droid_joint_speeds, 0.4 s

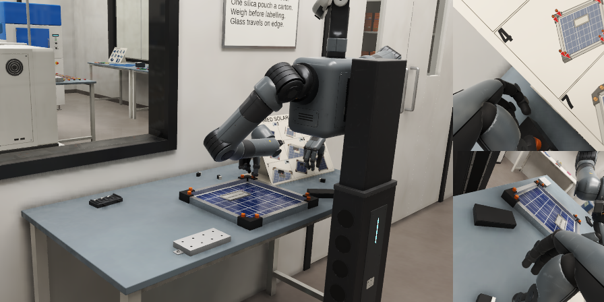R joints 66 102 -123 116 -34 35 55, 295 -294 75, 0 0 -100, -9 100 0, 39, tips 17 19 124, 26 75 125, 6 74 125, -13 40 66. L joints 35 28 -78 105 3 -70 76, 452 -59 37, 0 -1 -100, -96 27 0, 18, tips 17 -23 105, 26 -71 109, 6 -44 75, -13 -40 66. Torso joints 730. Base. Camera -853 1375 620, 69 -68 -24, -69 -72 4

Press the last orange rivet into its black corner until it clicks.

[0.00, 0.01, 0.00, 0.01, -0.01, 0.00, 0.00, 0.59, 0.000, 0.000, 0.000, 0.000, 0.000, 0.000, 0.000, 0.000, 0.000, 0.000, 0.000, 0.000, 0.00, 0.00, 0.00, 0.02, 0.00, -0.01, 0.00, 0.79, 0.002, 0.001, 0.005, 0.000, 0.000, 0.000, 0.000, 0.000, 0.000, 0.000, 0.000, 0.000, 0.000, 0.000, 0.000, 0.000]
